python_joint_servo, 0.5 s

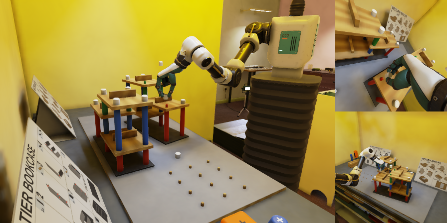R joints 46 5 70 -32 -100 60, 582 -374 236, 0 0 -100, 28 -96 1, 13, tips 15 34 124, 23 61 125, 6 62 125, -10 41 57, -22 41 52. Torso joints 447. Base. Camera 1352 179 450, -78 -55 -30, -58 82 1
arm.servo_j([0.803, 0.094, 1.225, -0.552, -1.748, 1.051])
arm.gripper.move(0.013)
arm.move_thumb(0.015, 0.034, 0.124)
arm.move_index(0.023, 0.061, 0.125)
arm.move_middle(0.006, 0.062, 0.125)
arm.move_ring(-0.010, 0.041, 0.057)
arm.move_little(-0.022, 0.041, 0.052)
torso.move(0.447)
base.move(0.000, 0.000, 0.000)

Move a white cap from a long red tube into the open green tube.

arm.servo_j([0.856, 0.319, 1.273, -0.378, -1.811, 0.944])
arm.gripper.move(0.001)
arm.move_thumb(0.017, 0.057, 0.115)
arm.move_index(0.021, 0.049, 0.120)
arm.move_middle(0.005, 0.051, 0.120)
arm.move_ring(-0.010, 0.043, 0.056)
arm.move_little(-0.022, 0.042, 0.051)
